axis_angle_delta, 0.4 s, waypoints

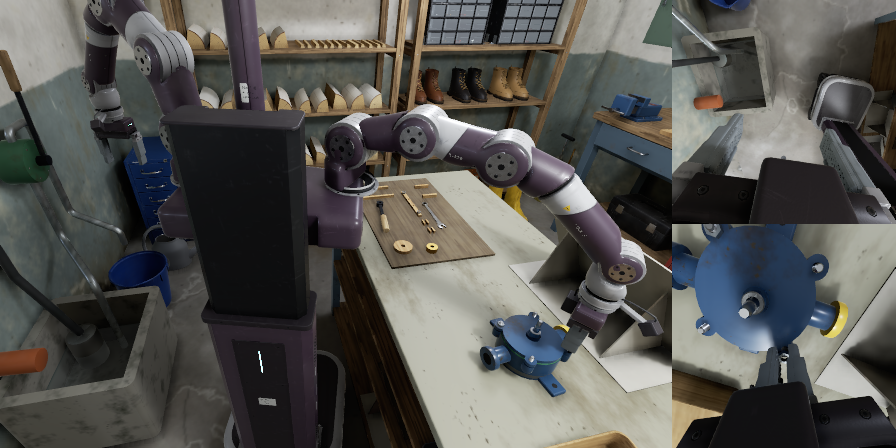R -180 -680 91, 0 0 -100, 78 -63 0, 12. L 237 498 263, 0 0 -100, 0 -100 0, 94. Base. Camera -704 -206 716, 82 6 -56, 8 -100 2

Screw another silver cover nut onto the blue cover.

right position: 0.0 0.0 -1.0; rotation: -0.28 0.96 -0.01 0.6; gripper: 0.0
left position: 0.0 0.0 0.0; rotation: -0.47 0.88 0.02 0.1
base: 0.0 0.0 0.0
